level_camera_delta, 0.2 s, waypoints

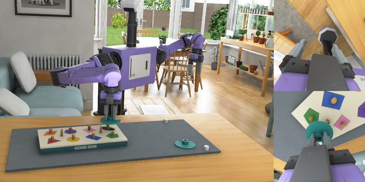R -97 540 1495, 1 100 0, -100 1 8, 29. L 389 430 2091, 0 100 0, -66 0 -75, 94. Base. Camera 658, 1 26 96, 100 -5 0

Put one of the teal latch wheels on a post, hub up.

R472496481499526501473 L500500500 B500500500
